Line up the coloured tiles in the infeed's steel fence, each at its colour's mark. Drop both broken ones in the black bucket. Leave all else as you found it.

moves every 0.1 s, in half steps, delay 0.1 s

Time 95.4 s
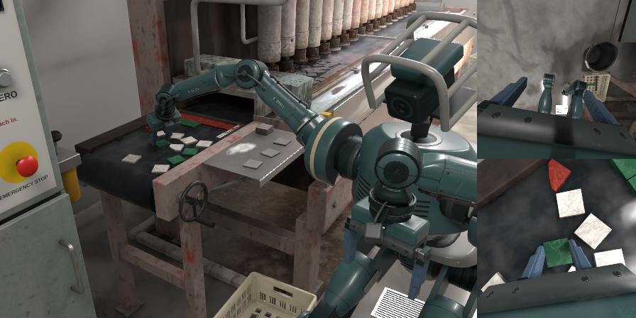C526 R423654604475591534581500559046e504581560 L553626394500600500432500574110e623582369

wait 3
R500488500
R503474504
R523468524500494500500
R546472546500488500500
R559482559498484500500
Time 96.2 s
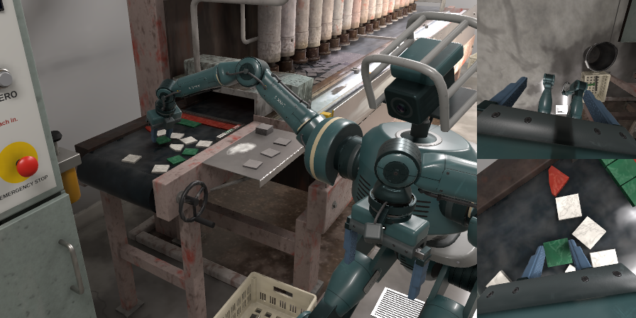C526 R425650606475591534580500560046e506580561 L553626394500600500432500574110e623582369

R562490563500484498500
R562498565500484498500
R562500565502484500500
R564502564500484500500
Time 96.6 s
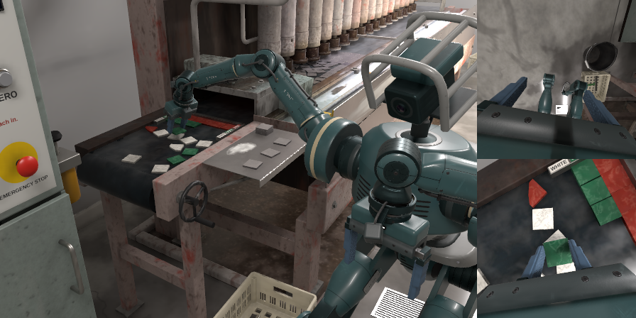C526 R437647618471591530572500569046e518577569 L553626394500600500432500574110e623582369

R564502562500484500500
R554502556500484500500
R544502546500484500500
R531502530502486500500
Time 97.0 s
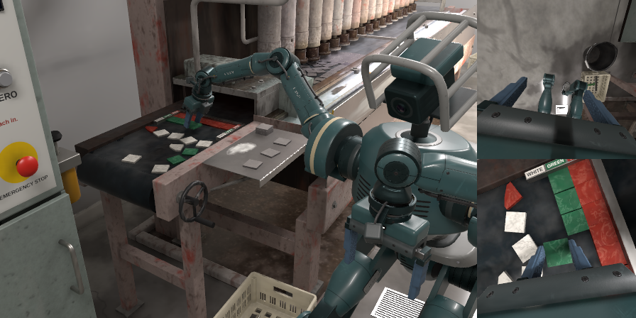C526 R450648631467591527563500577046e530579577 L553626394500600500432500574110e623582369

R520500518502488500500
hold
R503500504500496498500
hold
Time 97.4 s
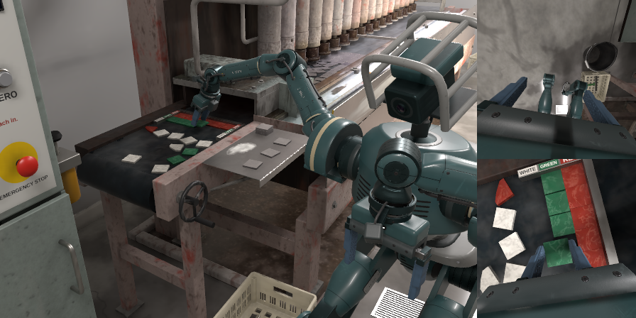C526 R454648636465590525557500582046e534581580 L553626394500600500432500574110e623582369

hold
hold
R500512502498500500500
R503524505
